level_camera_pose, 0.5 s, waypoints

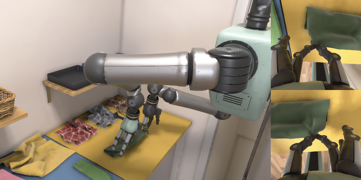R 115 663 1027, -7 100 5, 55 0 84, 0, tips 0 -10 146, 23 78 145, 0 6 148, -23 78 145. L 17 664 881, -8 100 5, 54 0 84, 0, tips 0 8 146, 23 -77 145, 0 -7 148, -23 -87 141. Base. Camera 1549, 3 41 91, 100 -8 0
R529666507493600505555500584000t500500500i500500500m500500500r500500500 L504666470492600505554500584000t500500500i500500500m500500500r500500500 B500500500

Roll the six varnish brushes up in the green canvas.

R530678506493600505555500584000t500524487m500465477 L506678469492600505554500584000t500476486m500535477r500499499
